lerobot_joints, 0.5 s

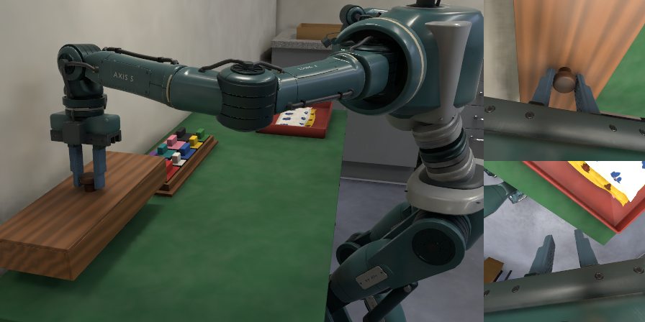R joints 91 82 -83 130 -85 96 -21, 328 -324 140, 0 0 -100, 93 -36 0, 31. L joints 89 80 -83 72 81 -97 -78, 405 619 132, -5 12 -99, -93 -37 0, 31. Torso joints 316. Base. Camera -250 1059 490, 54 -75 -40, -81 -58 0
{"right_j1.pos": 90.8, "right_j2.pos": 82.0, "right_j3.pos": -82.9, "right_j4.pos": 129.6, "right_j5.pos": -84.7, "right_j6.pos": 95.8, "right_j7.pos": -21.3, "right_grip.pos": 28, "left_j1.pos": 89.0, "left_j2.pos": 80.2, "left_j3.pos": -83.4, "left_j4.pos": 72.2, "left_j5.pos": 80.6, "left_j6.pos": -97.1, "left_j7.pos": -77.5, "left_grip.pos": 28, "t1.pos": 316.1, "forward.pos": 0.0, "left.pos": 0.0, "turn_left.pos": 0.0}

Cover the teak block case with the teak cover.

{"right_j1.pos": 90.8, "right_j2.pos": 82.1, "right_j3.pos": -82.9, "right_j4.pos": 129.6, "right_j5.pos": -84.7, "right_j6.pos": 95.7, "right_j7.pos": -21.4, "right_grip.pos": 28, "left_j1.pos": 90.4, "left_j2.pos": 79.1, "left_j3.pos": -81.9, "left_j4.pos": 73.8, "left_j5.pos": 80.2, "left_j6.pos": -100.4, "left_j7.pos": -75.3, "left_grip.pos": 0, "t1.pos": 316.0, "forward.pos": 0.0, "left.pos": -0.1, "turn_left.pos": 0.0}
